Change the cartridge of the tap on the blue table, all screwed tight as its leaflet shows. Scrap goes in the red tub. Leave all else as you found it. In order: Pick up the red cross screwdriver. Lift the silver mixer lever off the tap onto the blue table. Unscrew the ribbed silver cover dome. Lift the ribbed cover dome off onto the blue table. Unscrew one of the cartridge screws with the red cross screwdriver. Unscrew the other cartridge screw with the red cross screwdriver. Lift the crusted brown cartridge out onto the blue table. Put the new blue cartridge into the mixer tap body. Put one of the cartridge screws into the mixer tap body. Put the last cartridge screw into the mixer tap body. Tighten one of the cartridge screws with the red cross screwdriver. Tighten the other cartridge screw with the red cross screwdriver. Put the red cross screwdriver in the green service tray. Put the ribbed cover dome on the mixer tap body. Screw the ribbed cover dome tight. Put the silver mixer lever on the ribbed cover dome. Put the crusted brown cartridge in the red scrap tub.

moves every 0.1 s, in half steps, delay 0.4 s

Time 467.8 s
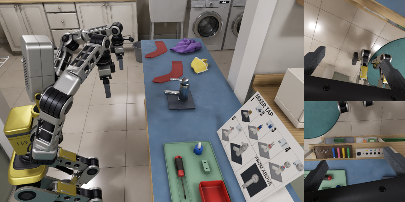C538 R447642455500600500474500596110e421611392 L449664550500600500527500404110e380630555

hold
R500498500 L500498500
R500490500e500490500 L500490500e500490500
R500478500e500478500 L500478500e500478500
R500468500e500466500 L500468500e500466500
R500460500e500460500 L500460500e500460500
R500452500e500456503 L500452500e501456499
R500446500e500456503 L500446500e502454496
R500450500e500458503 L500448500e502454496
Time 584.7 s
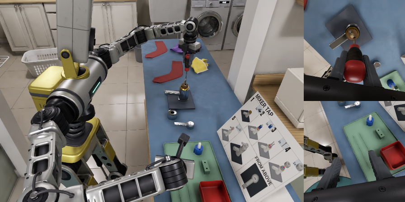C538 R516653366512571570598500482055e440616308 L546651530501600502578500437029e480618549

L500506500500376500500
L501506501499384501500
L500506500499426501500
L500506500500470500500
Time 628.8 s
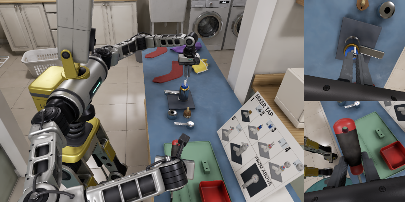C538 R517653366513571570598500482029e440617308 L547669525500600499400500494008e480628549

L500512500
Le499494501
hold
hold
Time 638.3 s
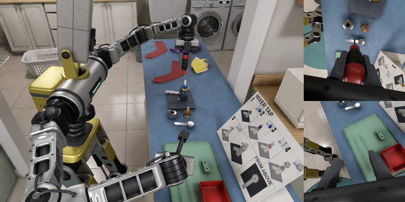C538 R517652368513571570598500482055e441617308 L539641506496597478600504500029e482617547

L512532549510468499500
L508536523507486499500
L503530509
L500516500
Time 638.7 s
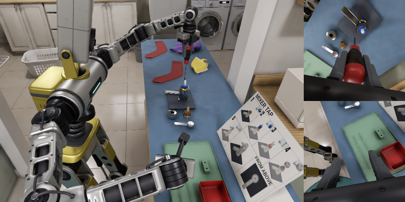C538 R517652366512571570598500482055e441617308 L544638528499600493584504554029e481614548

hold
hold
hold
L501508499499484501500
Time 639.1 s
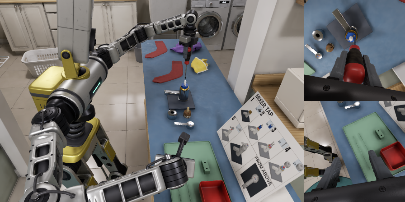C538 R517652366512571569598500482055e441617308 L546644537500600501570500571029e480616549

L502514496499470501500
L502516496499472501500
L500514497500482500500
L500516500500490500500
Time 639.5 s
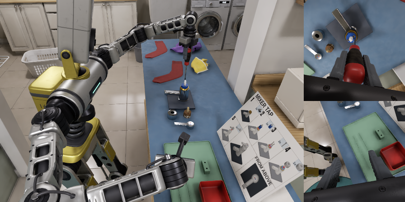C538 R517652366512571569598500482055e441617308 L546646537500600501570499572029e480616549

L499516501500504500500
L499510501500548500500
L500504500500592500500e500496500
L501502499500612500500
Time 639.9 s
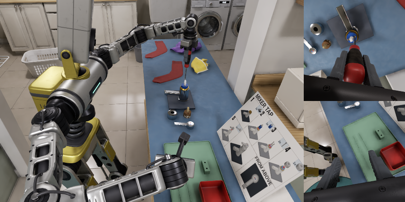C538 R517652366512571569598500482055e441617308 L546649537499600500557500582029e480617549

L501502499500616500500
L500502500499618499500
L500500500499618499500
L503500500499616499500e499496501
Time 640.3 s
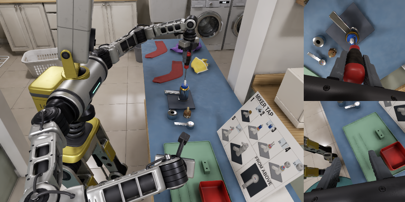C538 R517652366513571569598500482055e441617308 L546651537499600501586500552029e479618549

L501500499500616500500
L501500499500618500500
L501500499499618499500
L501500499499616499500
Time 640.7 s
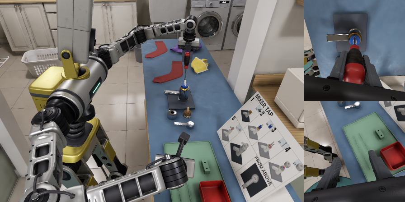C538 R517652366513571569598500482055e441617308 L546651537500600501595501469029e479618550

L501500499499616499500e494496503
L501500499497618500500
L501500499497618500500
L500500497499618499500
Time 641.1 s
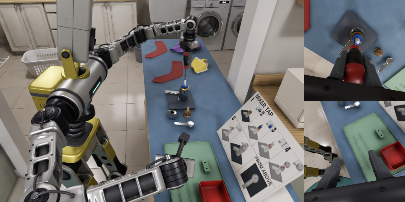C538 R517652366512571569598500482055e441617308 L546651537500600501539501408029e479618550

L500500497499618499500
L501500499497618500500
L501500499497616500500e500494500
L500500497499616499500
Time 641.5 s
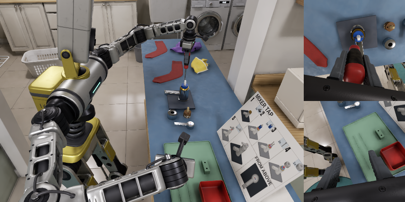C538 R517652366512571569598500482055e441617308 L546651537500600501456501410029e479618550

L499500499499618499500
L499500499497618500500
L500500500499616501500
L500500497500618500500
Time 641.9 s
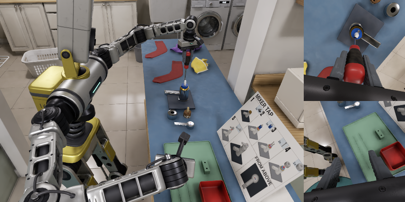C538 R517652366513571569598500482055e441617308 L547651537500600500403500475029e479618550

L499500499500618500500e500496500
L500500500497618500500
L500500500497608500500
L500500500500568500500
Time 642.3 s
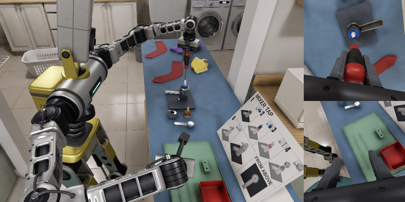C538 R517652366512571569598500482055e441617308 L546651537500600500418500557029e479618550

L500500497500526500500
L500500500
hold
L500498500
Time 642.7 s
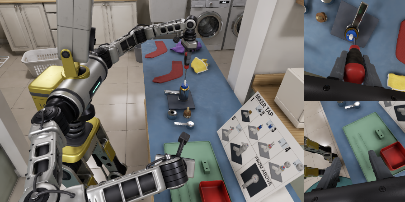C538 R517652366512571569598500482055e441617308 L546651537500600500483500599029e479618550

L500488500
L499476499499498499500
L499466499500484500500
L500462500500464500500
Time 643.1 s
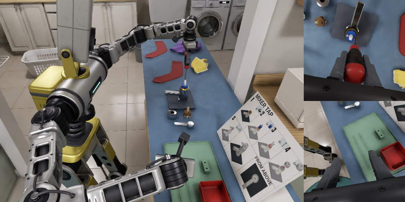C538 R517652366512571569598500482055e441617308 L546651537499600500488500599029e479618550

L501472501500434500500e506486495
L500486500501408501500e504490496
L500494500501394501500e503496497
L500496500500392500500
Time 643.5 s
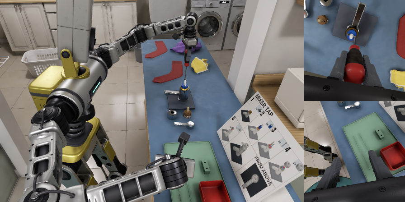C538 R517652366513571569598500482055e441617308 L546646537500600499480501598029e480617549

L500496500499390501500
L500494500499390501500
L500494500501392501500
L500494500501392501500e501494499
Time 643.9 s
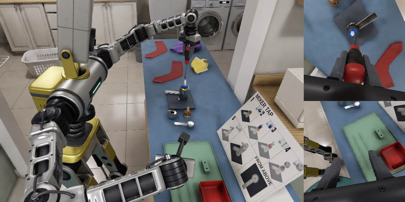C538 R517652366513571569598500482055e441617308 L546643537500600500430500572029e480615548

L500494500501390501500
L500494500500390500500
L500496500500392500500
L500494500499392501500e501494499
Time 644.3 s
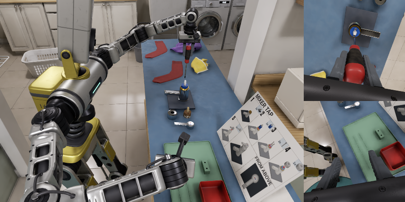C538 R517652366513571569598500482055e441617308 L546642537500600500400500490029e481615548

L500494500499390501500
L500494500501390501500
L499496499501390501500
L499494499500392500500
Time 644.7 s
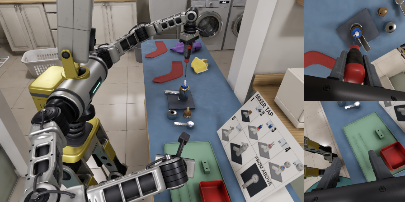C538 R517652366512571569598500482055e441617308 L546641537500600500438500422029e481615548

L500494500500392500500e501498499
L500494500500390500500
L500494500500390500500
L500496500501392501500e499494499
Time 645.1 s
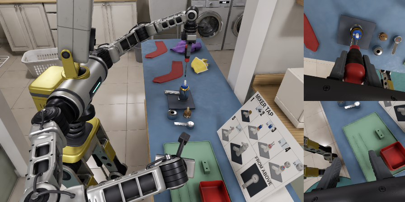C538 R517652366512571569598500482055e441617308 L546640537499600500513500401029e482614547

L500498500500392503500
L500498500500390500500
L500500500500390500500
L499504501500390500500
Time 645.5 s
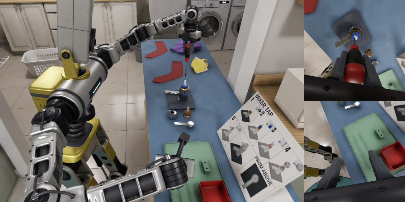C538 R517652366513571569598500482055e441617308 L546639537500600500580500441029e482614547

L500504500500390500500
L500506500501394501500e499498501
L500516500501414501500
L500524500500440500500
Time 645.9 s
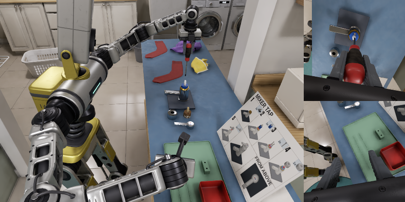C538 R517652366513571569598500482055e441617308 L546639537499600500599501516029e482614547

L500528500500468500500
L500526500
L497516500500498500500
hold
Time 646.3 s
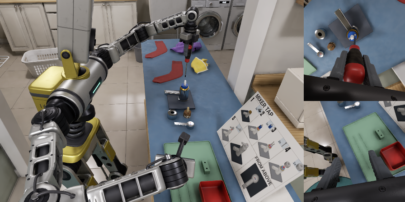C538 R517652366512571569598500482055e441617308 L546642537499600500566501575029e481614547

hold
hold
L503506500500498500500
L503514500500496500500
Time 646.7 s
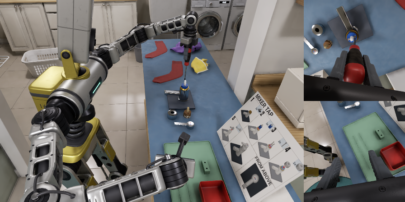C538 R517652366512571569598500482055e441617308 L546646537499600500558501581029e480616549

L501518501500496500500
L500516500500496500500
L500516500
L500516500500508500500
L500510500500548500500
